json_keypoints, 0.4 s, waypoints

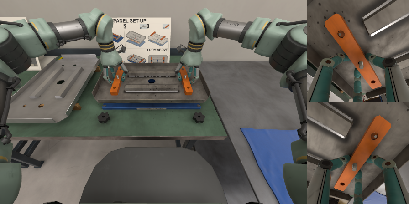R 592 -169 929, 0 0 -100, 0 -100 0, 41, tips 0 -30 148, 24 15 147, -23 15 147. L 590 189 929, 0 0 -100, 0 -100 0, 41, tips 0 29 148, 23 -15 147, -24 -15 147. Base. Head 0 48. Camera 105 0 1295, 66 0 -75, 0 -100 0
{"right": {"points": [591.5, -168.5, 1048.9, 591.9, -137.9, 928.9, 591.9, -199.2, 928.9], "thumb": [0.0, -29.7, 147.6], "index": [24.2, 14.9, 147.1], "middle": [-23.4, 15.0, 147.3]}, "left": {"points": [589.6, 188.8, 1049.1, 590.2, 158.0, 929.2, 590.0, 219.1, 929.0], "thumb": [0.0, 29.3, 148.1], "index": [23.3, -15.1, 147.5], "middle": [-24.2, -15.2, 147.1]}, "base": [0.0, 0.0, 0.000], "head": [0.002, 0.839]}

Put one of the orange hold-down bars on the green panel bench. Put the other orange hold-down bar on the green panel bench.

{"right": {"points": [591.7, -168.8, 1048.4, 592.0, -155.1, 928.4, 592.0, -182.8, 928.4], "thumb": [0.0, -0.1, 131.4], "index": [-3.6, -4.5, 129.0], "middle": [4.0, -4.4, 128.8]}, "left": {"points": [589.9, 189.3, 1048.4, 590.4, 175.1, 928.5, 590.3, 203.2, 928.4], "thumb": [0.0, -1.1, 131.3], "index": [-4.8, 5.5, 128.4], "middle": [4.0, 4.3, 128.4]}, "base": [-0.1, 0.1, 0.000]}
